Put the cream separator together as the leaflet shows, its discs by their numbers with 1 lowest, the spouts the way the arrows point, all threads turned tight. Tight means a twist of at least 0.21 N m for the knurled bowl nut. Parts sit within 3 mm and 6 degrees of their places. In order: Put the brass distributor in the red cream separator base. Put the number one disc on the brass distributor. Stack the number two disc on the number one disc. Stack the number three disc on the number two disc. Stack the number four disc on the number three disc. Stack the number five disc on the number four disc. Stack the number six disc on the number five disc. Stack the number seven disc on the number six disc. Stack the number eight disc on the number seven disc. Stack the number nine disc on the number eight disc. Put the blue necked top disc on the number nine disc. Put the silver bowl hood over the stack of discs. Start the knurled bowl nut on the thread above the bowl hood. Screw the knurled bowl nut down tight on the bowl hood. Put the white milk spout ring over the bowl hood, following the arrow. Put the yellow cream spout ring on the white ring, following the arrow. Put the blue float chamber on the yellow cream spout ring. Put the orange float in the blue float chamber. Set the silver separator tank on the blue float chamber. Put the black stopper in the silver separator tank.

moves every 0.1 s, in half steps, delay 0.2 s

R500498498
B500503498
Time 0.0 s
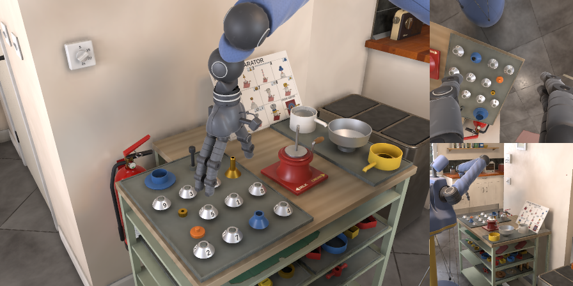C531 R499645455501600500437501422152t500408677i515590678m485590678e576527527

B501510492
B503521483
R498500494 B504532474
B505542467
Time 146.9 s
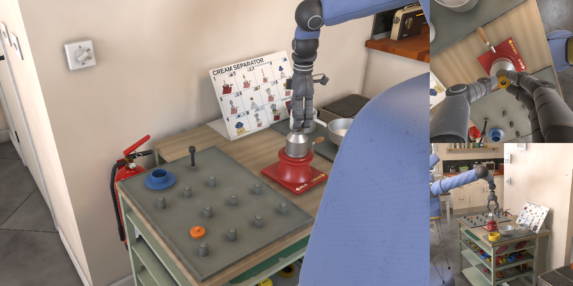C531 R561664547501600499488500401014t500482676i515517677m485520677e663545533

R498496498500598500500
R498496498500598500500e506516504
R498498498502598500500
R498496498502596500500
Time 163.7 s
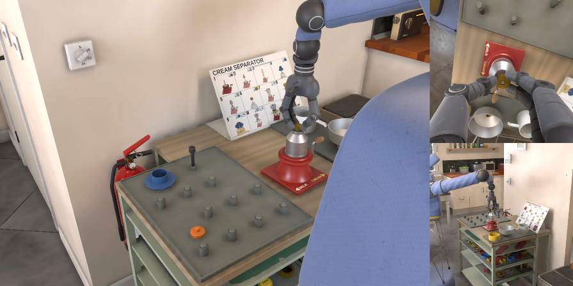C531 R561664545500600499440501580014t500481676i515516677m485519677e665552535

hold
hold
Rt500510497i500494498m500494498e496486496
Rt500503499i500498499m500498499
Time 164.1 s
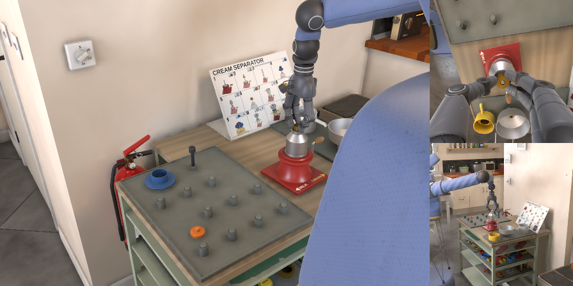C531 R560664545500600499463501593014t500481676i515516677m485519677e665554535

R500498498500494498500t500499500i500501500m500501500e496476494
R500498498500482500500t500498500i500502500m500502500e494472492
R502498500502450500500t500497500i500503500m500504500
R502498500502420500500t500496499i500505500m500505500
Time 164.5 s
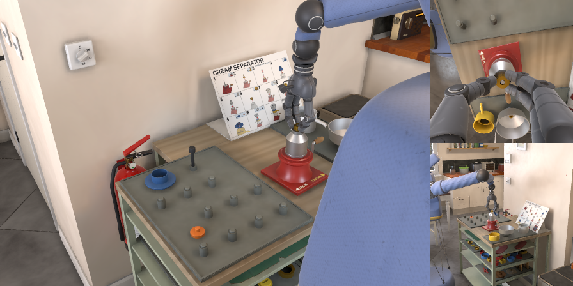C531 R560664545500600499460501592017t500479676i515517677m485520677e664548534

R502498500500404498500m500503500e496486496
R502498500500402498500t500499500i500503500m500501500
R498498498500402500500e494486496
R500498498500404500500
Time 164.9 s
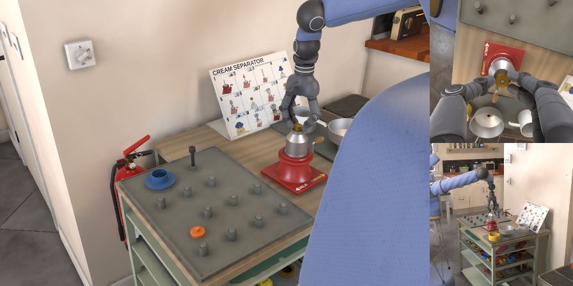C531 R561664546500600499417501555026t500475676i515522677m485524677e663545533

R500496500502404500500t500499500i500502500e496484494
R500496500502404500500m500501501
R498496500500404500500i500502501
R496496500500408500500t500499501
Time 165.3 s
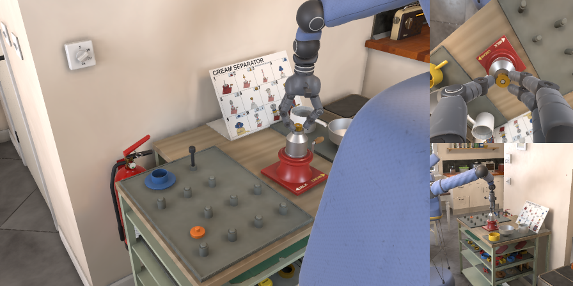C531 R561665547500600500401500488027t500475676i515524677m485524677e662541531

R496498502502410500500
R496498500502406500500
R496496498502402498500
R496496498500400498500e488486497
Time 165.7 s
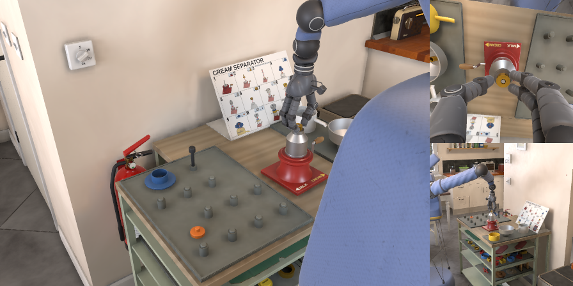C531 R561665547500600500430500428029t500473677i515525678m485525678e661539531

R496498498500398500500e488482495
R496498498500398500500
R496496496502398500500e490482493
R496496496502400500500
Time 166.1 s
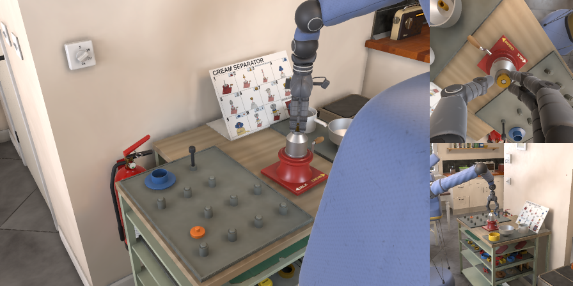C531 R560665547501600499487499401029t500473677i515525678m485525678e659536530

R494496496500400500500e488480491
R496498496500398500500
R496496496500398500500e488480491
R498498494500400500500
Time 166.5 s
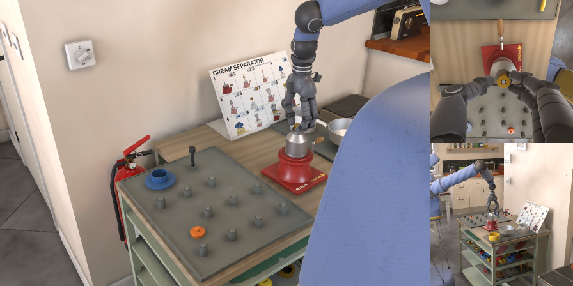C531 R560664547500600499565499424029t500473677i515525678m485525678e656530527

R496496494502400500500e488480491
R498498494502400500500
R498496494500398500500e488478491
R500496494500398500500
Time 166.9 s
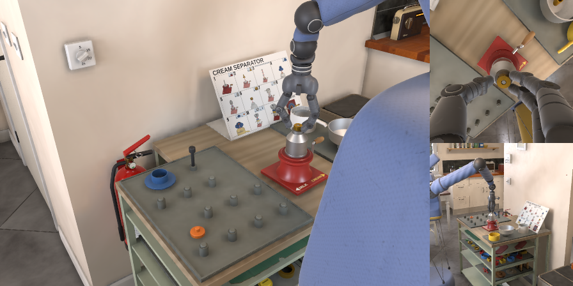C531 R559664546500600500599500488029t500473677i515525678m485525678e653525525

R500496494500398500500e487478489
R502498494500400500500
R500496496502400500500e487478487
R500498496502404500500t500504500i500496500m500497500
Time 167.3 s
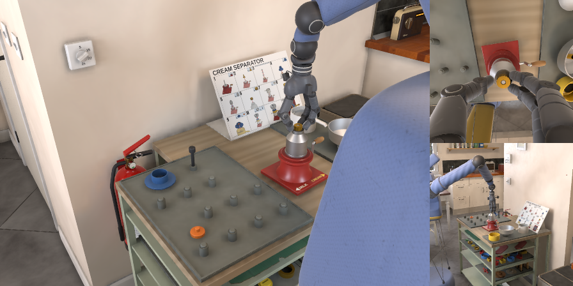C531 R560665546501600499581500559029t500473677i515525678m485525678e651520523

R500498496500430500500t500506500i500494500m500495500
R500496496500462500500t500506500m500495500e508510506
R500498498500486500500t500506500i500494500m500501500e513524513
R500498498t500506500i500494500e515528515
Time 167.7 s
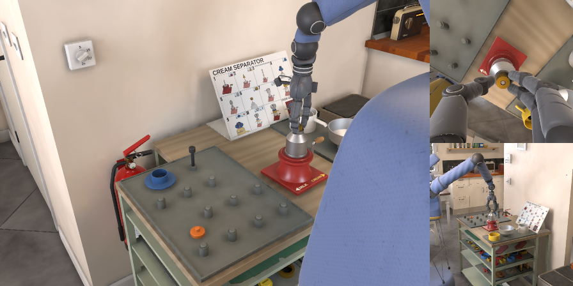C531 R560664546500600500535500594022t500478677i515521678m485523678e649517521

Rt500502499i500498499m500497499e513526515
R500498498500506500500t500505498i500496498m500494499e513526515
R498498498500538500500t500507496i500495497m500493498e511528515
R498498498500574500500t500507497
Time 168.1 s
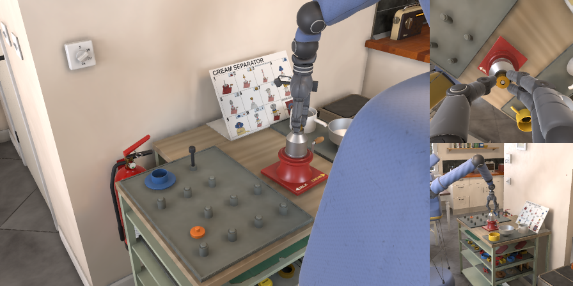C531 R560664545500600500532500595018t500480677i515519679m485522678e653522524

R496498498500594500500i500494498m500494498
R496496498500598500500t500508497i500494498m500493498e509528513
R498496500498600500500
R496496500498600500500e509526513
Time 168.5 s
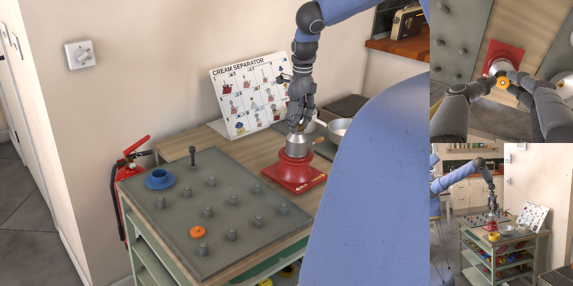C531 R560664546500600500576500565018t500480677i515519678m485522678e655527526

R498498500500600500500
R498496498500598500500
R498496500500598502500e513526511
R498496500500598502500
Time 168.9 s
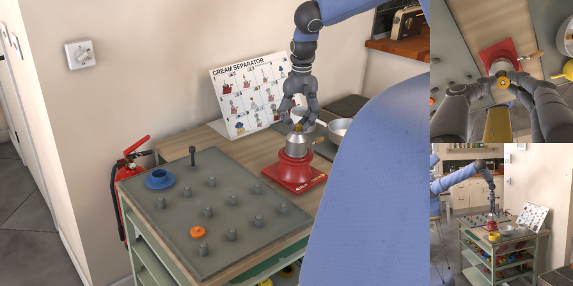C531 R560664547501600500600499499018t500481677i515519678m485522678e657532528

R498496498500600502500
R498498498500600502500e513526509
R498498500500600500500
R498496500500598500500
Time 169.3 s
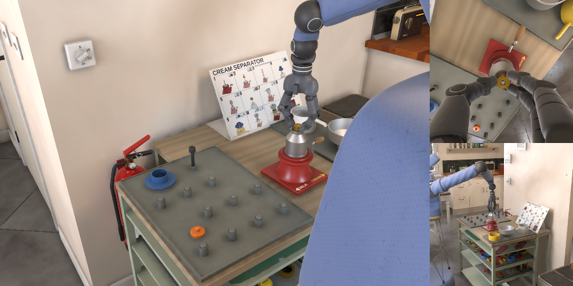C531 R560665547500600499574499433018t500481676i515520678m485522678e659536530

R498496498500598502500e516524507
R500496498502600502500
R500496498502600500500
R500496498500598500500e512524507
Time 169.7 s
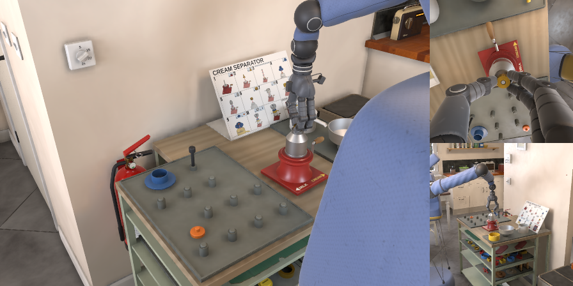C531 R561665547501600499512499401018t500481676i515521679m485522679e661541531

R500498498500598500500
R500496498502600500500e510522507
R500496498502600500500
R498496498502598500500e510516505
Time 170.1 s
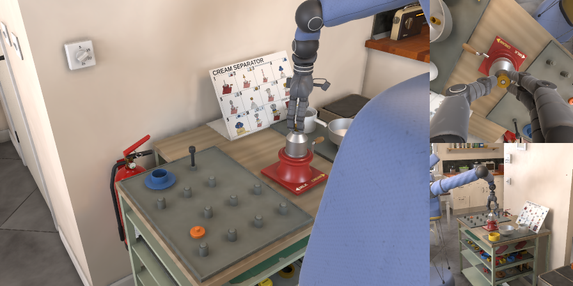C531 R561665547501600499443499418018t500481676i515521679m485523679e663545533

R500498496500600500500
R500496494500600500500t500506498m500495499e508518504
R500498494502600500500i500492497m500495498
R498498496502600500500t500507497i500492497m500492497e502520506
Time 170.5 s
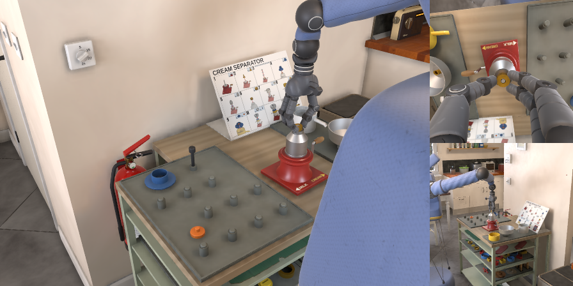C531 R561665547500600499403500476019t500480676i515521679m485522678e664548534

R498498496500600500500
R498498494500584500500t500504499i500496499m500497500e502514504
R496498492500548500500t500501500i500499500m500500501
Rt500499500i500501500m500501500
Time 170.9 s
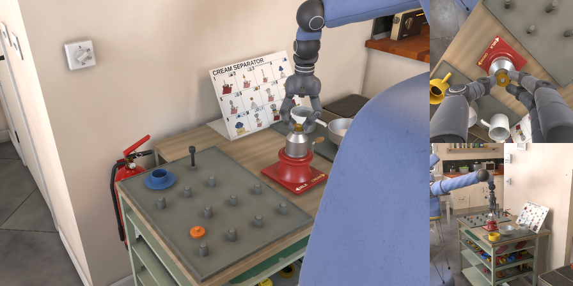C531 R561665546500600499411500546019t500479677i515521679m485521678e665552535

Rt500498500i500503500m500502499
Rt500497500i500505500m500503499
R500498498t500494500i500507500m500506500
Ri500504500m500504500
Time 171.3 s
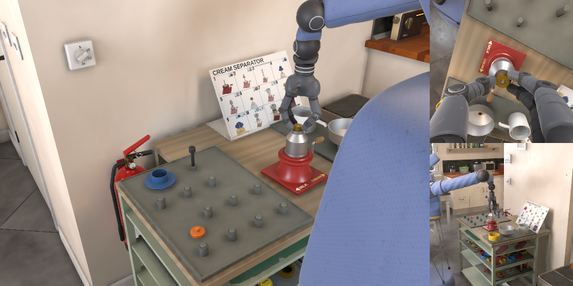C531 R561665546500600500418500557022t500478677i515522679m485522678e665552535

Rm500502500
Rt500498500
Ri500500499
hold
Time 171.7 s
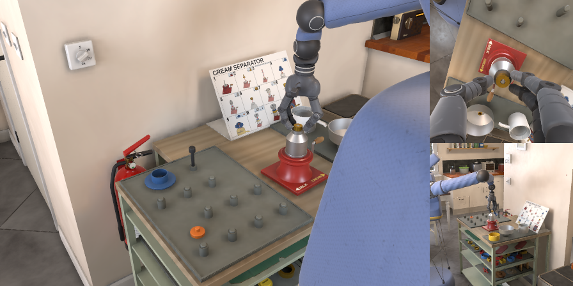C531 R561665546500600500418500557033t500471677i515527678m485527678e665552535

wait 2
R500496502e498494498
R500496506e496486496
R500494506e496482494
R502496504e496482494
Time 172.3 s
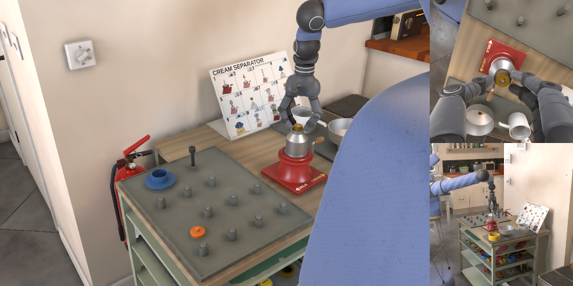C531 R561665547500600500418500557033t500471677i515527678m485527678e665550534

hold
hold
R498496498
Rt500506500i500495500m500495500
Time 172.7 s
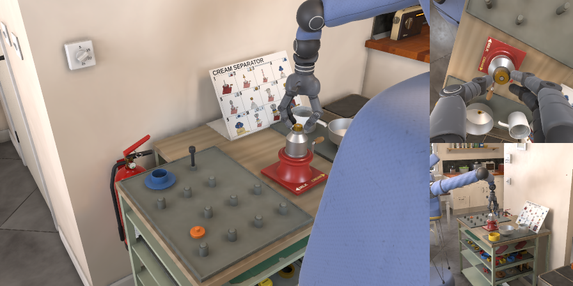C531 R562664548500600499418500557033t500471677i515527678m485527678e664547533

hold
Rt500506500i500495500m500495500
Rt500506500i500495500m500495500
Rt500501499i500495500m500495500
Rt500500499i500501500m500495500
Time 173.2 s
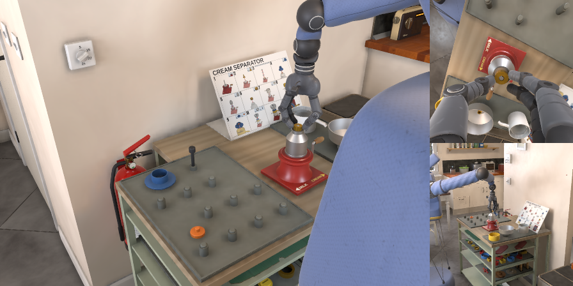C531 R562664548500600500418500557022t500477677i515522678m485521678e664547533

Ri500501500m500495500
Rm500495500
Rm500495500
Rm500495500
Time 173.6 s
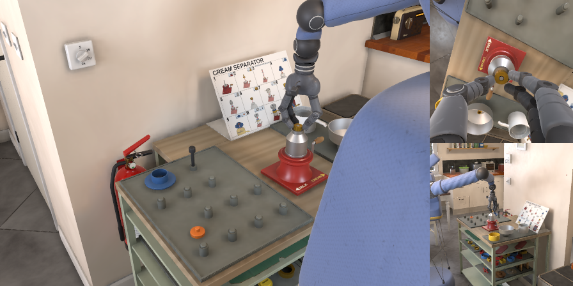C531 R562664548500600500418500557021t500476677i515523678m485515678e664547533

Rm500494500
Rm500494500
Rt500506498i500495498m500496498
Rt500514495i500489496m500491495
Rt500521491i500484494m500485492
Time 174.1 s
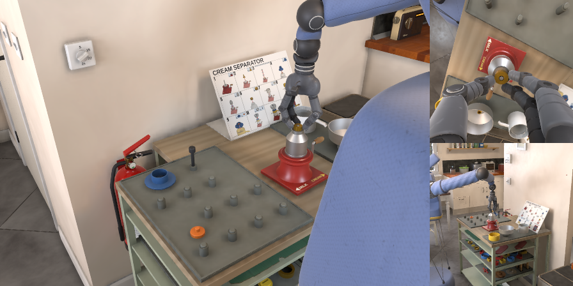C531 R562665548500600500418500557016t500478676i515521678m485511679e664547533

Rm500484492
Rt500522490i500482493m500482491
Rt500524489i500480492m500481490
Rt500527487i500478491m500479489
hold
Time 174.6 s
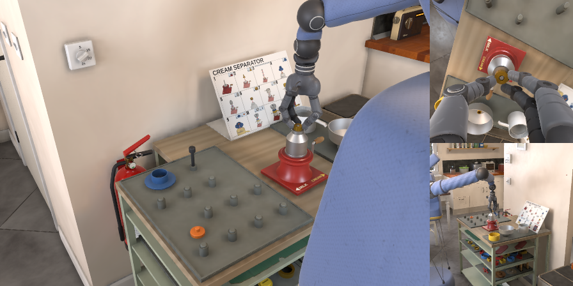C531 R562665548500600500418500557013t500479676i515521677m485509678e665547533

R496496496500504498500i500477491
R496496496498506498500m500481490e496488498
R496494494498508500500e494480494
R498496494498514500500e494482494
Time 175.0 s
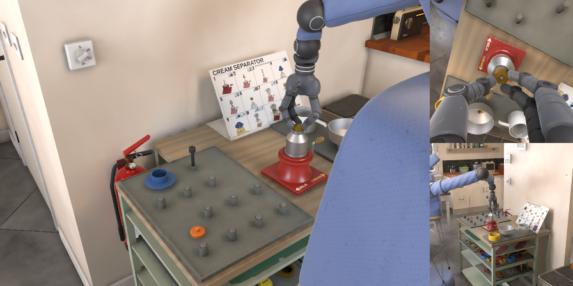C531 R562665548500600500419500558012t500480675i515521677m485508677e664546533

R498496494500522500500
R498496494500528500500
R496494494498530500500
R496496496498532500500t500525488m500497498e498504502
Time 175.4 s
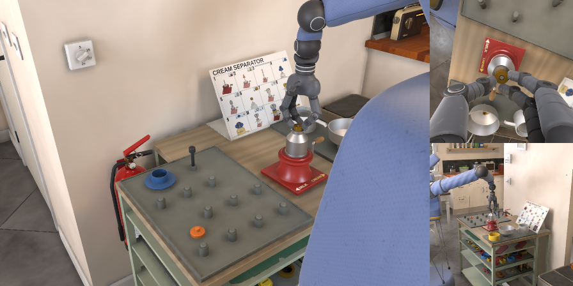C531 R562665548500600500427500568004t500481675i515521678m485494670e664544532

R496496496498534500500
R494494494500534500500
R494494494500532500500
R494494496500528498500
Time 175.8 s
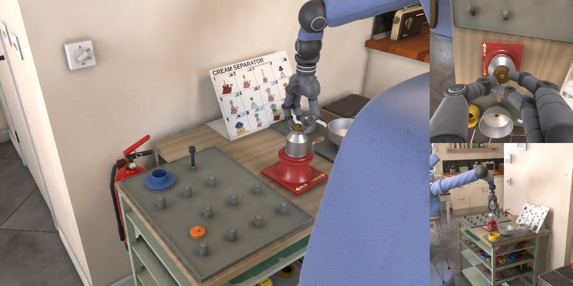C531 R563665547500600500444500583003t500482675i515522678m485493669e665544532

R494496498500524498500t500523489i500474489m500497499
R494496498500520500500
R496496498500514500500
hold
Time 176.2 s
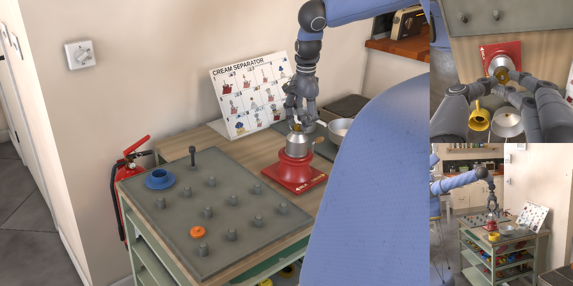C531 R563665546500600500458500591003t500482675i515522678m485493670e665546532

hold
R496496500498504498500t500517492i500480492m500498499
Rt500506498i500493498m500499500
Rt500499500i500501500m500501500
